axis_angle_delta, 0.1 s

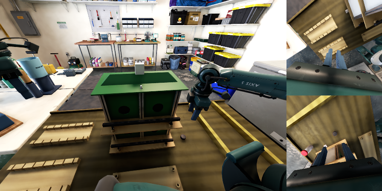R 357 -361 214, 0 0 -100, -89 45 0, 48. L 486 267 380, 0 -1 -100, -83 -56 0, 14. Base. Head -18 35. Camera 113 -27 562, 78 -25 -58, -30 -95 0

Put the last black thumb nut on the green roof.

right position: -0.1 -0.1 -5.4; rotation: 0.01 -1.00 0.05 0.1
left position: 0.0 0.0 0.0
base: 0.0 0.0 0.0
head: 0.1 0.0
